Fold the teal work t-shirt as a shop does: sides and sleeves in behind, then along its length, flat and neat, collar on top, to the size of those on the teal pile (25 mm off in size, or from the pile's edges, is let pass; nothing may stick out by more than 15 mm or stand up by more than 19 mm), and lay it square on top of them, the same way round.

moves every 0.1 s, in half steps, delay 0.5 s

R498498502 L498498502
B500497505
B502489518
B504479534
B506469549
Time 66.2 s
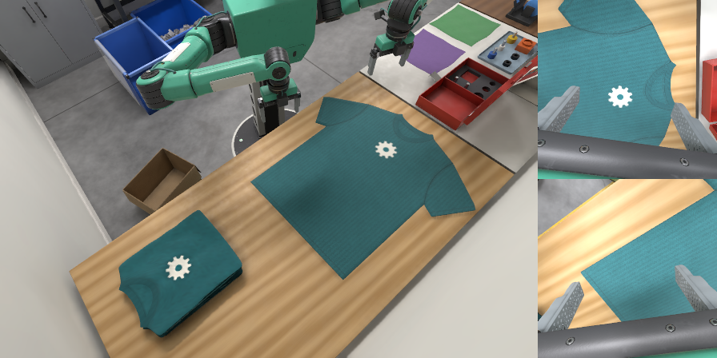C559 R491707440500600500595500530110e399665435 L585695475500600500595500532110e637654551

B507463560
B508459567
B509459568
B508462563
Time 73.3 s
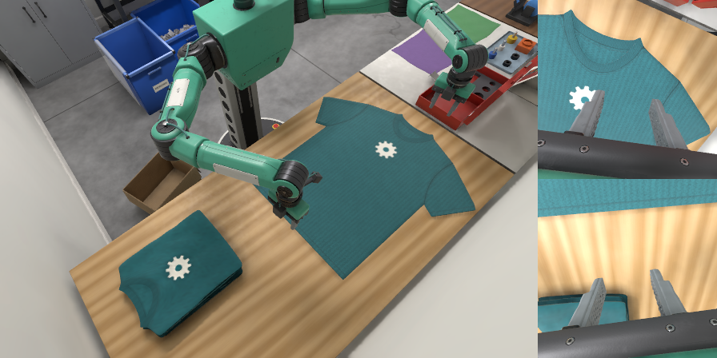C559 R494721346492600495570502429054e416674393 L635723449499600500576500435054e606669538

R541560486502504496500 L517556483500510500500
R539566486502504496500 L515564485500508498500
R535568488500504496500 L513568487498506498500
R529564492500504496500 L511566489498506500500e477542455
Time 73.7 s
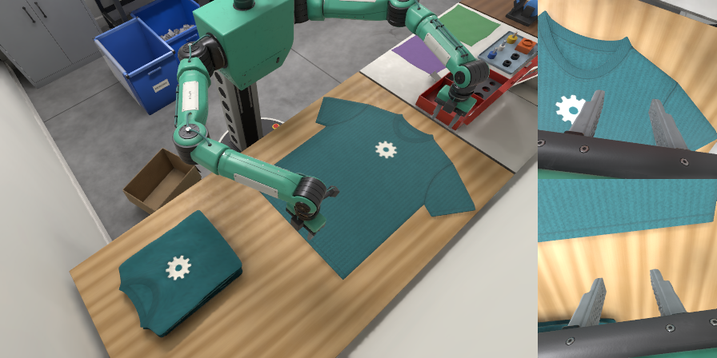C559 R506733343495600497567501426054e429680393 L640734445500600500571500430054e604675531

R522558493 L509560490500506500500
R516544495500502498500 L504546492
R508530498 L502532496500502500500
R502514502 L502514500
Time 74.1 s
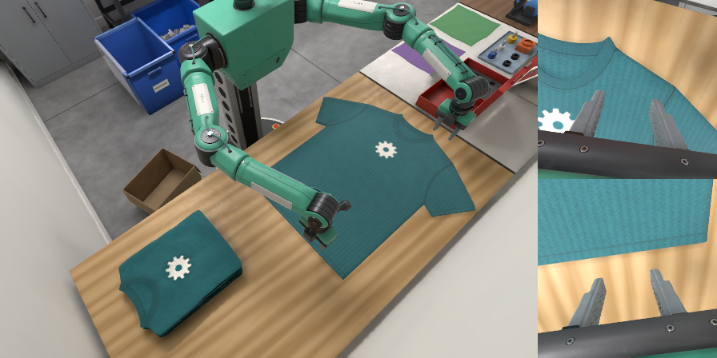C559 R516747339498600499565501424054e442687395 L644747441500600500567500425054e601683524

R498502502
L496496504
hold
hold
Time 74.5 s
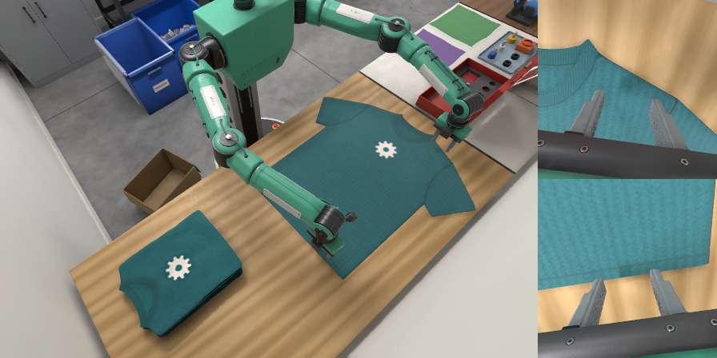C559 R522760337499600500563501422054e452694399 L646760438499600500564500423054e597691517

hold
hold
R496496504 L496496504
R494496506 L494496504
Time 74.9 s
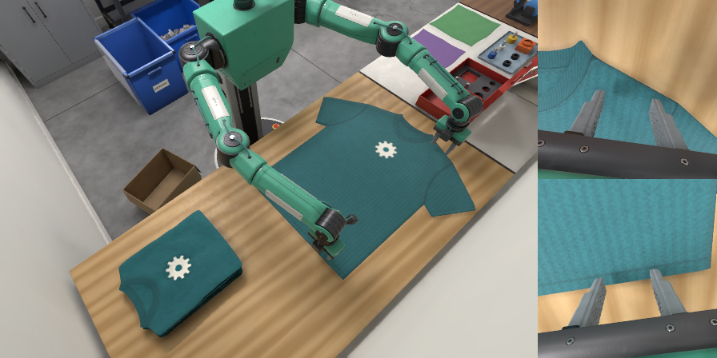C559 R522762337500600500563500422054e453696399 L647762437499600500563500423054e596693515

hold
L496496504
R498498502
hold
R498500504 L496500504
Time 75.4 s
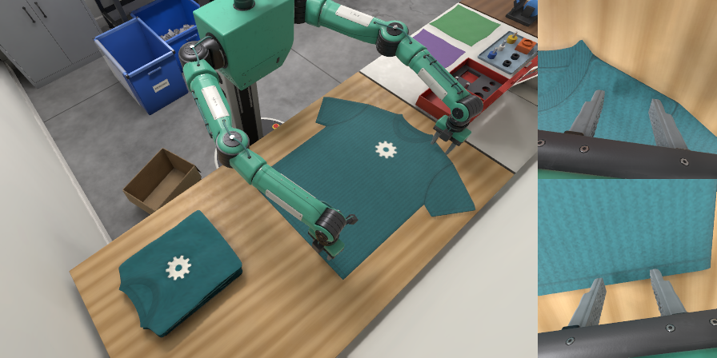C559 R522762337500600500563500422054e453696399 L647762437499600500563500423054e596693515

R498504504 L496504504500502498500
R496508504 L498508504
R498508504 L498508504
R498508504 L496508504
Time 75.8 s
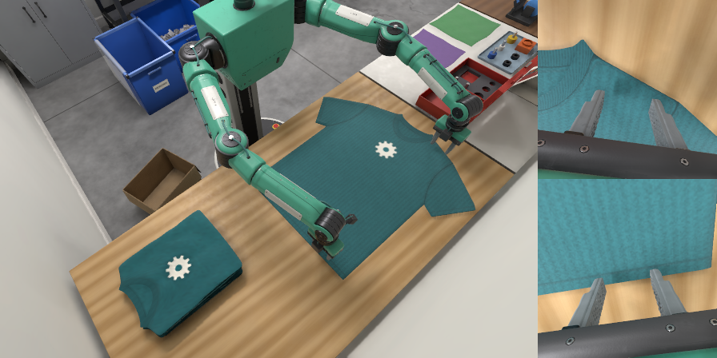C559 R522762337500600500563500422054e452695399 L646762437499600500563500423054e596693516

R498508506 L496508504
R496508506500500498500 L496508506
R496508504 L496508506
R498506504 L496506504
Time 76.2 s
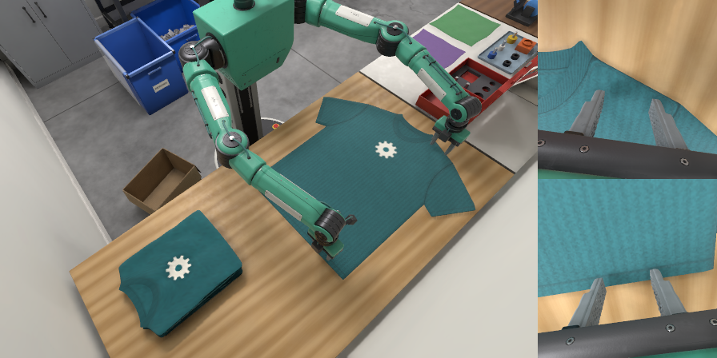C559 R522764337500600500563500422054e453696399 L647764438500600500563500422054e596693516

L498502504
R498498504
hold
hold
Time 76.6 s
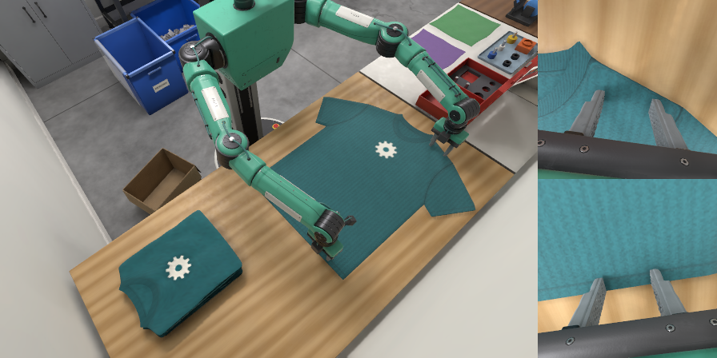C559 R522766337500600500563500422054e452697399 L646766438500600500563500422054e596694516

R498498502
R498502502 L498500504
R498504504 L498504504
R498504504 L496506502
R498504504 L496504502
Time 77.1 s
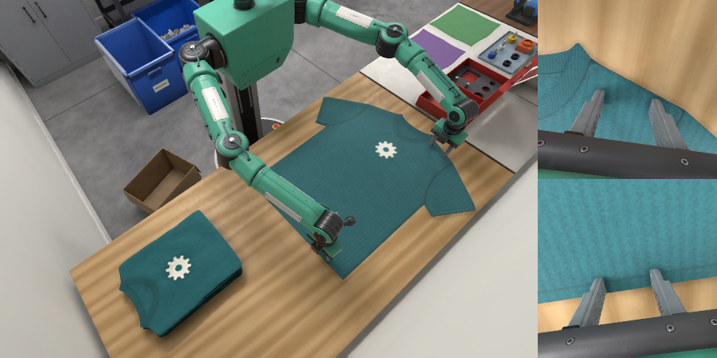C559 R522767337500600500563500422054e452698399 L646767438500600500563500422054e596695516

R498504504 L496502504
L498504504
R498504504 L498506502
hold
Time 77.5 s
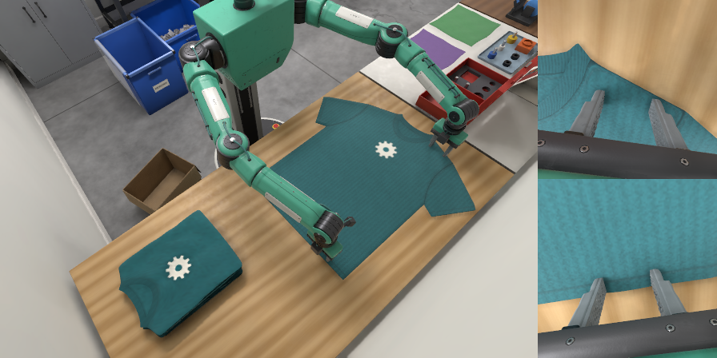C559 R522767337500600500563500422054e453698399 L646767438500600500563500422054e596695516

R498506504
L498504504
hold
hold
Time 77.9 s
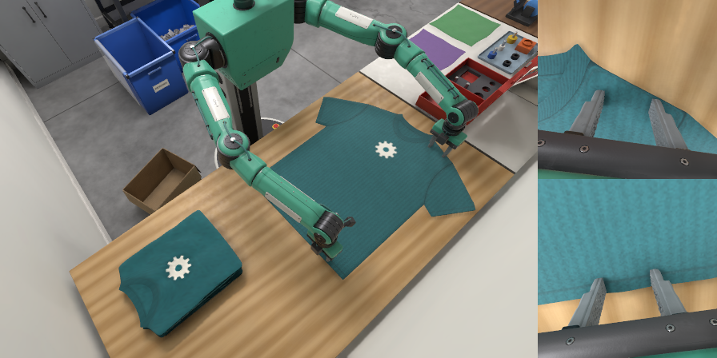C559 R522768337500600500563500422053e453699400 L646768438500600500563500422054e596696515

R498506504500500500490 L498504502500500500490
R498504504500500500490 L498504502500500500490
hold
R498506502500500500503 L498504504500500498503
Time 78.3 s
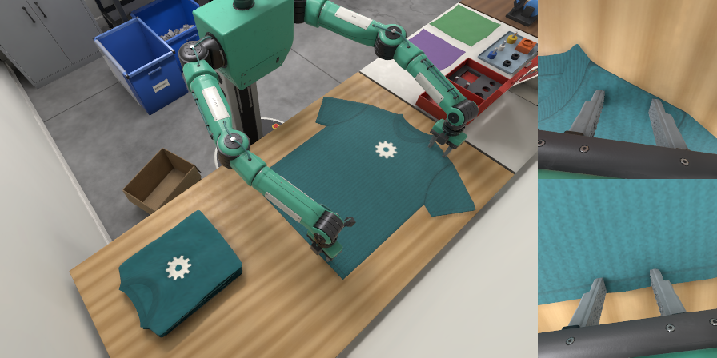C559 R522768337500600500563500422053e453699400 L646768438500600500563500422054e595696515

R498504502500500500494 L498504504500500498493
R498504504500500500490 L498506504500500500490
hold
R498506502498500500504 L498504504498500500503
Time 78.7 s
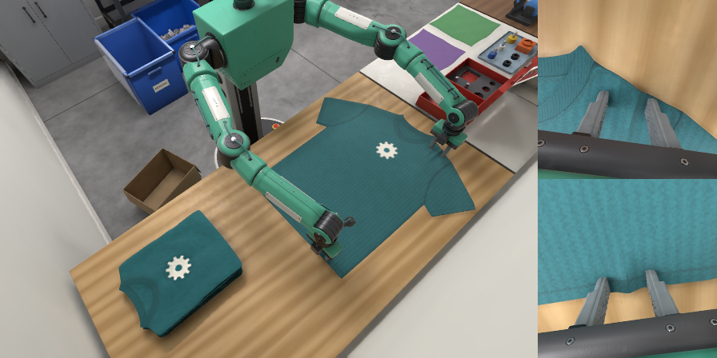C559 R522768337500600500563500422044e454699400 L646768438500600500563500422044e595696514

hold
R498504504500500500500
hold
hold
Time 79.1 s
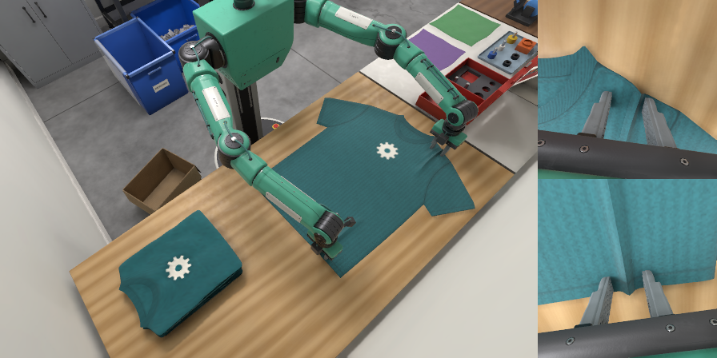C559 R522768337500600500563500422036e454699400 L646768438500600500563500422037e595696515

hold
hold
hold
hold
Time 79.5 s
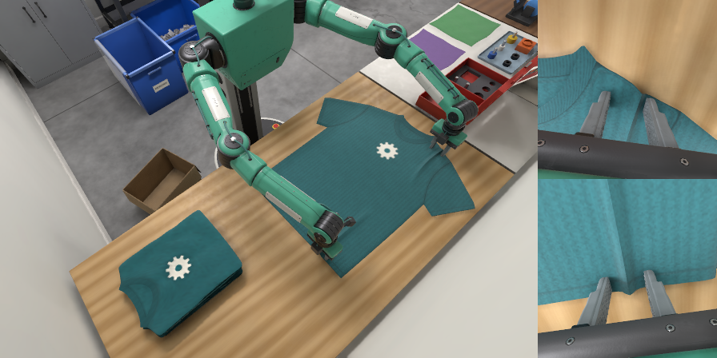C559 R522768337500600500563500422040e453699400 L646768438500600499563499422040e596696515

R498506504
hold
hold
R498504504
L498506504
hold
R498506504
L498504504
hold
R498504504
L498506502
hold
L498504504
R498506504
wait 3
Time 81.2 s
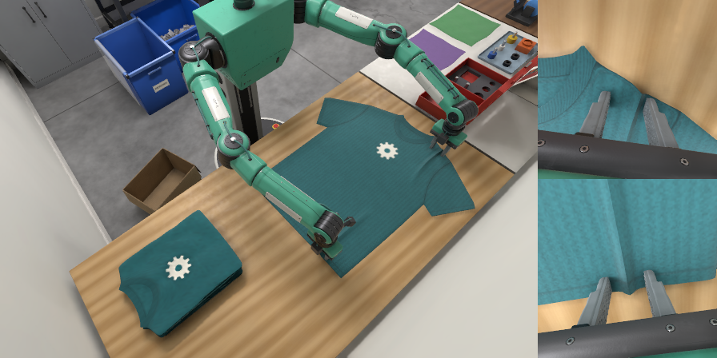C559 R522768337500600500563500422040e453699400 L646768438500600499562499422041e596696515

R498504504 L498506504
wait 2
R498506504
L498504504
hold
R498504504
L498506504
hold
R498506504
L498504504
R498504504
L498506502
hold
R498506504
L498504504
hold
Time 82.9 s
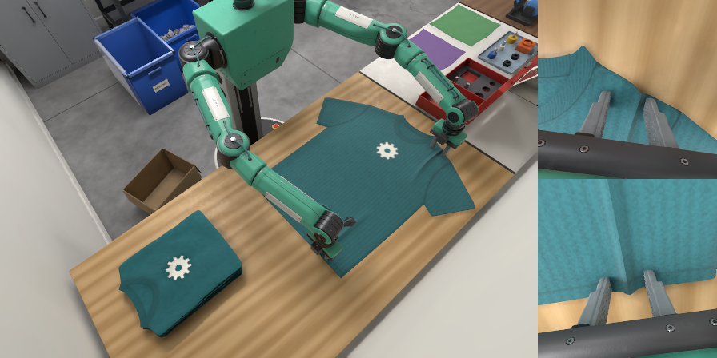C559 R522768337500600500563500422040e453699400 L646768438500600499563499422040e596696516

hold
L498506504
R498504504
hold
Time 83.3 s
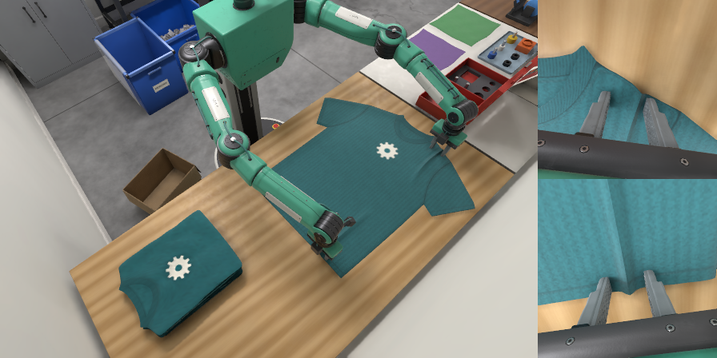C559 R522768337500600500563500422040e453699400 L646768438500600500562499422040e596696515

R498506504500500500490 L498504504500500500490
R498506504500500500490 L498504504500500500490
R498504504 L498506502
R498504502500500500503
R498506502500500500494 L498504502500500500493
R498506504500500500490
L498506502
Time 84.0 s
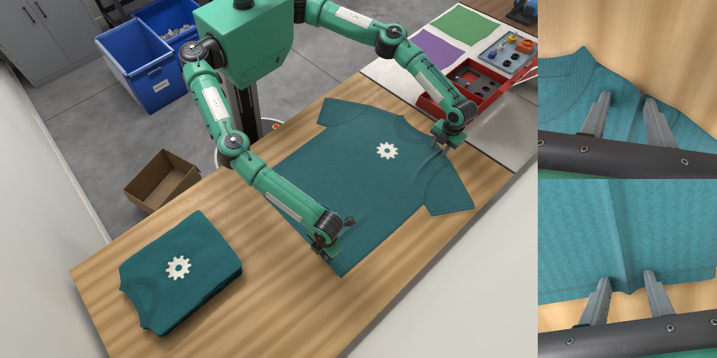C559 R522768337500600500563500422031e453699400 L646768438500600500562500422031e596696515

R498504502
R498504502500500500493 L498506504500500498492
hold
R498506504500500500492 L498504504500500500492
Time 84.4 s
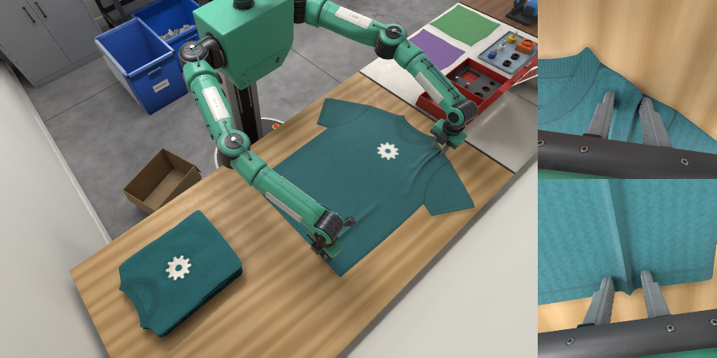C559 R522768337500600500563500422025e454699400 L646768438500600500562500422031e596696515

R498506502500500500492 L498504502500500500492
R498506502500500500495 L498506502500500500495
hold
hold
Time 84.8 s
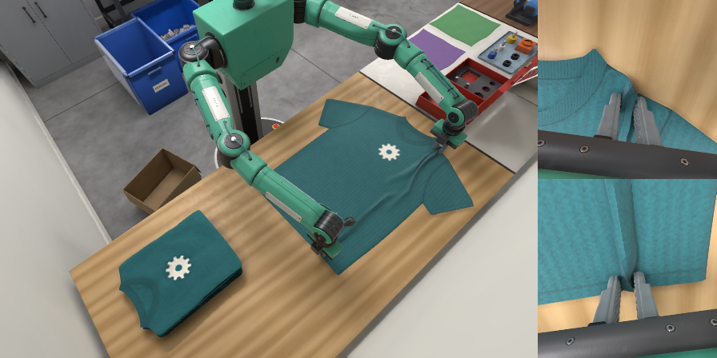C559 R522768337500600500563500422017e454699400 L646768438500600500562500422016e596696515

hold
hold
R498504504
hold
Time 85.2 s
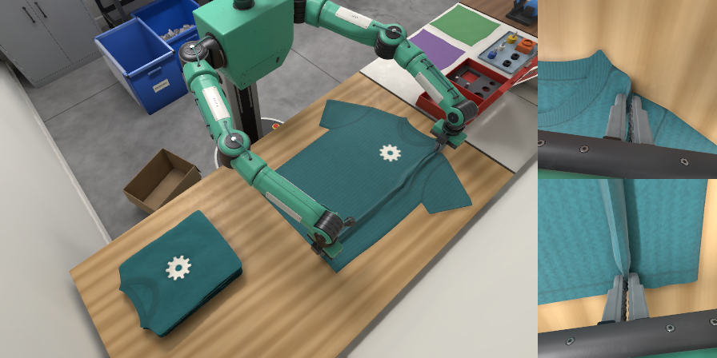C559 R522768337500600500563500422004e454699400 L646768438500600500562500422005e596696515

hold
R496498504 L498498504
R496488504498500498500 L498488504498498498500
R496476502 L498474504
R494462502498500498500 L498458506496500498500
R496452504496500498500 L498450506496500498500
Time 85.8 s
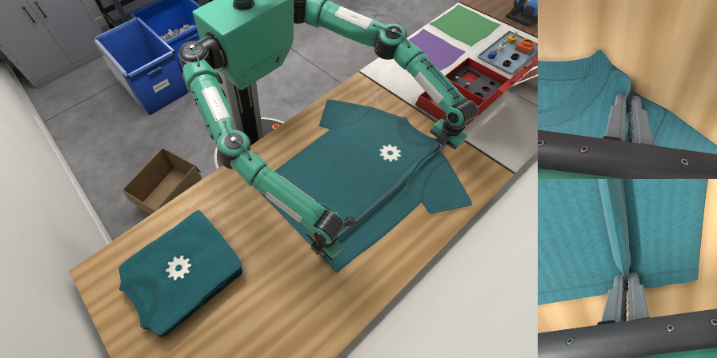C559 R522768337500600500563500422004e454699400 L646768438500600500562500422005e596696515

R496448504496500496500 L498448506496500498500
R496448504496500496500 L498446504496498498500
R496450504496500496500 L498446504496498496500
R496446502494500496500 L498446504494500496500e505468514
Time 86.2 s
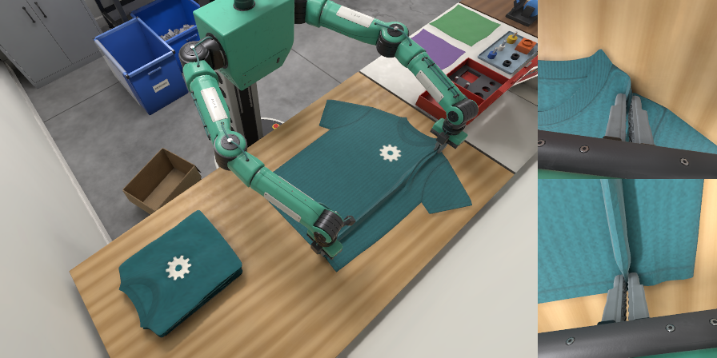C559 R522766337501600499563499422004e451697398 L646766438501600499563499422005e597695518

R498446502492500496500 L498446504492500494500
R498446502492500494500 L500444504490500493500
R500448502490500491500 L498444502490500493500
R498446502490500491500 L500446502490500491500
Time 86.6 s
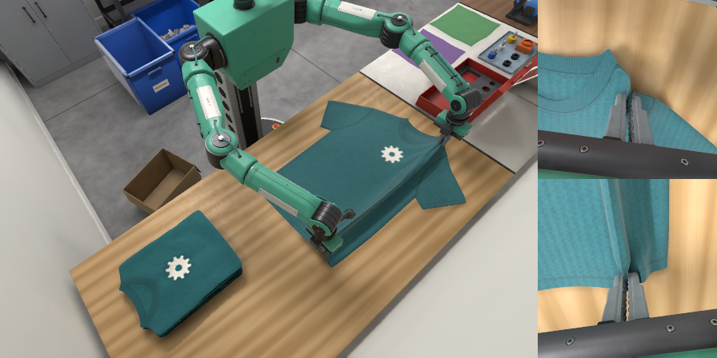C559 R521755337503600496563495422004e445692396 L646756438503600496563495423005e601689523

R498446502490500491500 L498446500490500491500
R498446500490500491500 L500446502490500491500
R500446502490500491500 L500444502488500491500
R500446502490500491500 L500446502488500491500
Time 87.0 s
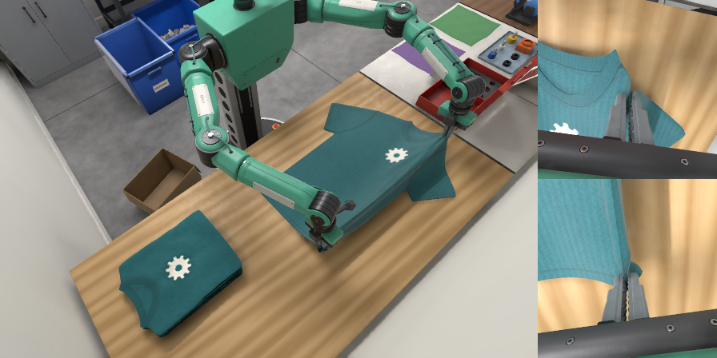C559 R521744337507599491563489423004e440686395 L646744438507599491563488423005e603682529

R500444502488500491500 L498446502488500491500e503474514
R498450500490500491500 L498450502490500493500
R498458500492500494500 L500456500492500494500
R498468500494500496500 L500468502494500496500
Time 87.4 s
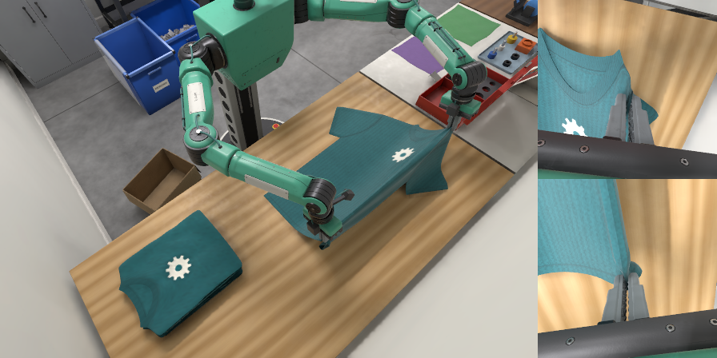C559 R521733337513598484562479424004e433681393 L646733438513598484562479424005e606676535

R500478502494500496500 L500476502496500496500
R500486502
hold
L498498502
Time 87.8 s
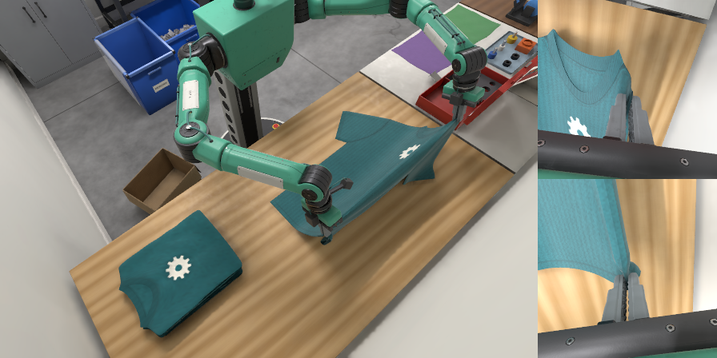C559 R521722337519595477560470426004e428677393 L646722438519595476560470426005e607671540

hold
hold
hold
hold
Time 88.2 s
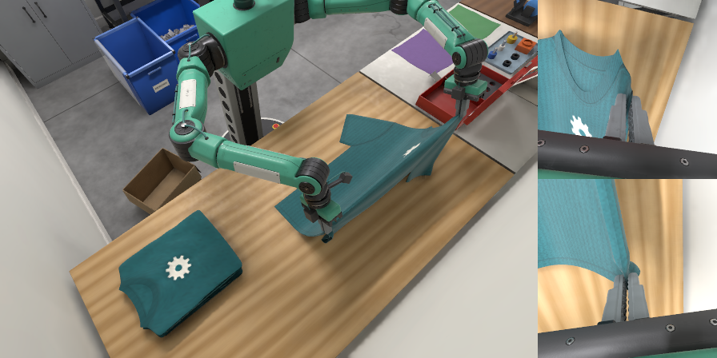C559 R522717337522594473559466427004e426675393 L647717438521594474559466427005e607669542

L500498502
hold
hold
hold
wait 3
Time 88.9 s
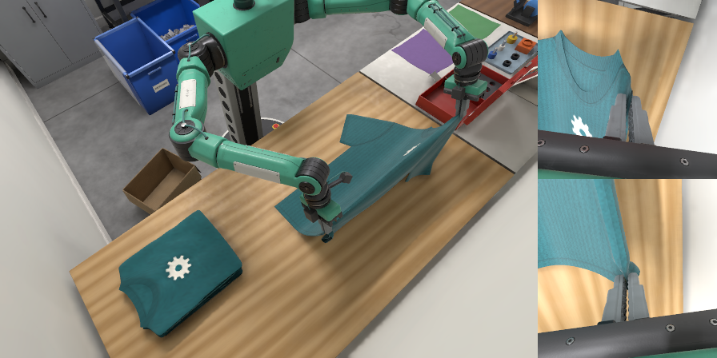C559 R522717337522594474559466427004e426675393 L647717438521594474559466427005e607669542

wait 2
R498490502498500500500 L500490500496498498500
R500480500496500498500 L500480500
R500468498494500496500 L500468500494500496500
R500460498492500494500 L502460498492500494500
R502454496492500494500 L502452496490500491500
R504448494490500491500 L502448496490500491500
R504446494488500491500 L504446496490500491500e496482500
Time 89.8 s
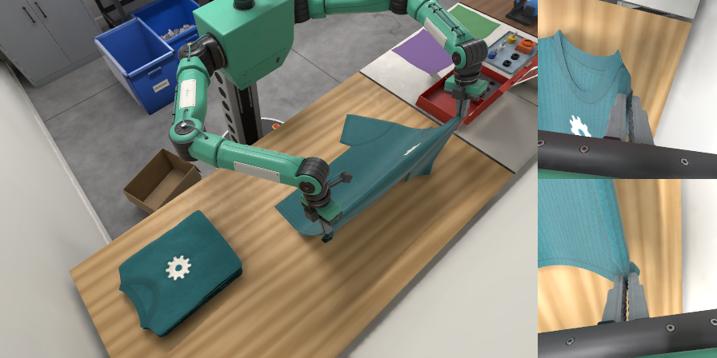C559 R522716337522594473559465427004e426675393 L647716438522594473560465428005e607669542

R502446494488500491500 L506444494488500491500e494476502
R504444494490500491500 L506444494488500491500e496484498
R504444492490500491500 L506446494490500491500e496490494
R507446490488500491500 L506448492490500491500e494486494
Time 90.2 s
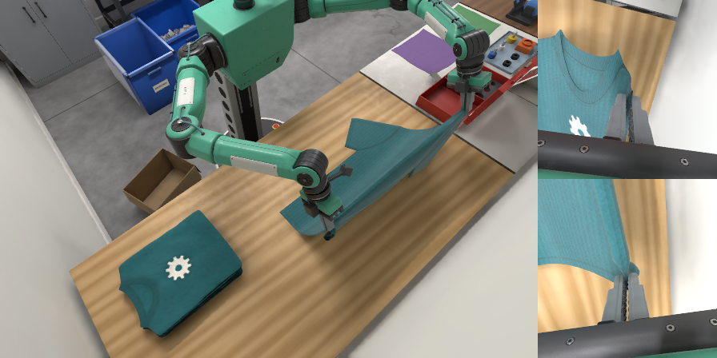C559 R523707335526591468558459429004e425672393 L648707437526591468558458430005e607667544

R507446490488500491500 L507446490488500491500
R506446492490500491500 L506444492488500491500
R506446492490500491500 L506446492488500491500
R506446492488500493500 L506446492488500491500
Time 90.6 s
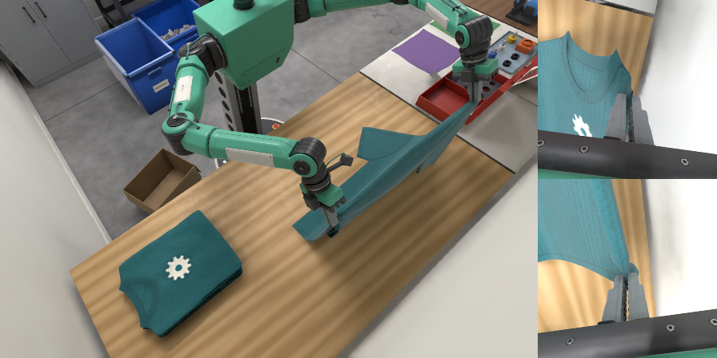C559 R524696334532587462555450433004e424669394 L649696435532586461555450433005e606662546

R506448492488502493500 L506446492490500491500
R509446490488502491500 L507446490490500491500
R509446490489500489500 L507448490488500491500e493484490
R509446490488498491500 L507448490489500489500
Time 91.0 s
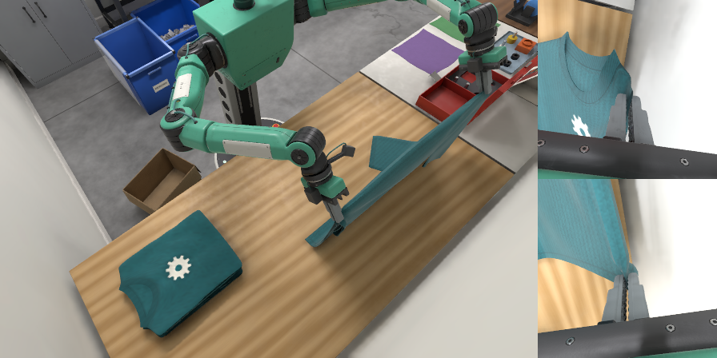C559 R526685331537582455551442437004e424665395 L651685433537581455552442437005e606659546

R507446488488500491500 L509446490489500489500
R509446488488500491500 L509446488488500491500
R509448488488500491500 L511448487488498491500
R511448487488500491500 L511448487488498491500
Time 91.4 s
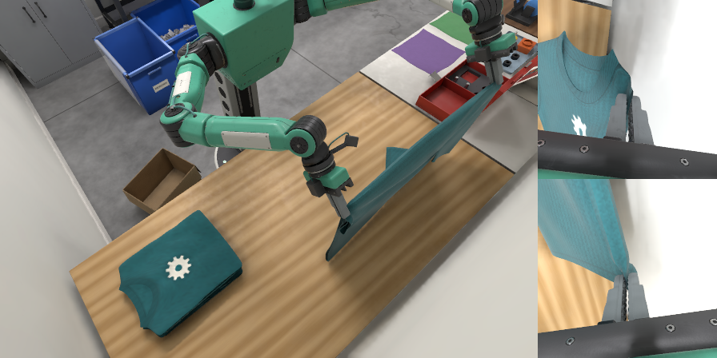C559 R528674329541575449547434441004e425662396 L653674430541575449548434442004e605656545

R511446485488500491500 L511448487488500491500
R511446485489500489500 L511446487489500489500e487484477
R513446487489500489500e525482509 L513446485489500489500
R513446487488500491500 L511446485488500491500
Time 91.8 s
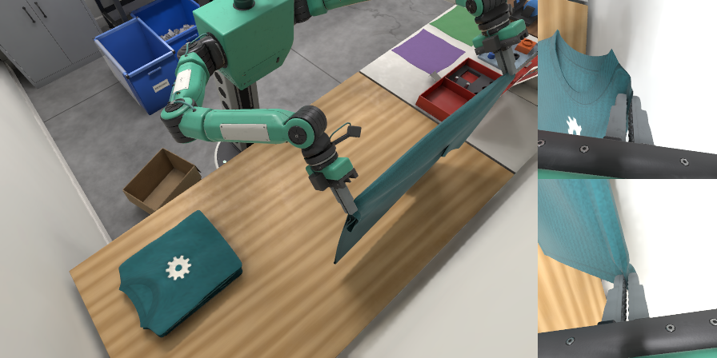C559 R530663326546569443544427447004e426658397 L655663428546568443543427447004e603653545

R511448485488500491500 L511450485488500491500
R511454487490500491500 L513454487490500491500
R509458488490502493500 L511458487490500491500
R507468490492502496500 L507468490
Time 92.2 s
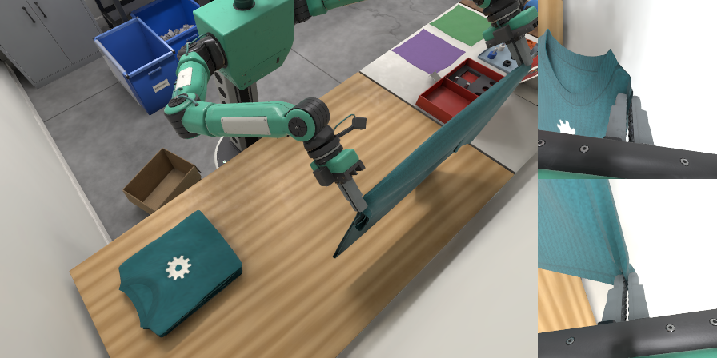C559 R533652322550561438538421453004e429656398 L658652424550560438538420453004e601650542

R504478494494500496500 L504478496494500496500
R500488498 L500488500
R498494502
L498496504
